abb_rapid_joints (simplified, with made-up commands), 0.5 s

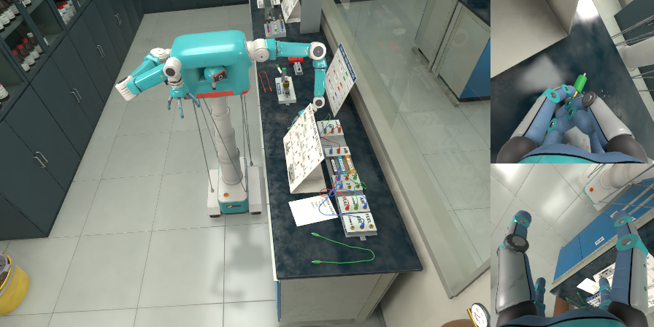R joints 85 40 -46 103 99 -115 -8, 401 -120 1290, 0 0 -100, 0 100 0, 126, tips 0 -73 123, 72 0 123, 0 72 123, -72 0 123. L joints -11 87 -56 92 -16 42 -145, 160 462 882, 17 -69 -70, 17 -68 71, 0, tips 0 -17 96, 3 0 123, 0 17 68, -13 0 124. Torso joints 618. Base. Camera 1650 225 2226, -67 -4 -74, 3 100 -8
T_ROB_R: MoveAbsJ [85.5,39.8,-46.5,102.8,98.8,-114.6,-7.6], v10, fine, tool0;
T_ROB_R: g_MoveTo 126.1;
T_ROB_R: Set_thumb [0.0,-72.6,123.2];
T_ROB_R: Set_index [72.4,0.0,123.3];
T_ROB_R: Set_middle [0.0,72.4,123.3];
T_ROB_R: Set_ring [-72.4,0.0,123.3];
T_ROB_L: MoveAbsJ [-11.1,87.4,-55.6,91.9,-15.6,42.4,-145.3], v10, fine, tool0;
T_ROB_L: g_MoveTo 0.0;
T_ROB_L: Set_thumb [0.0,-17.4,95.7];
T_ROB_L: Set_index [3.0,0.0,123.1];
T_ROB_L: Set_middle [0.0,16.5,67.9];
T_ROB_L: Set_ring [-13.0,0.0,124.0];
Set_torso [618.1];
Set_base [0.0,0.0,0.0];

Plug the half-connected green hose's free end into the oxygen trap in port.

T_ROB_R: Set_thumb [0.0,-72.5,123.2];
T_ROB_L: MoveAbsJ [-10.9,86.4,-55.7,90.8,-16.0,42.8,-145.2], v10, fine, tool0;
T_ROB_L: Set_thumb [0.0,-23.3,85.2];
T_ROB_L: Set_index [-4.0,0.0,119.3];
T_ROB_L: Set_middle [0.0,17.5,78.8];
T_ROB_L: Set_ring [-3.2,0.0,120.7];
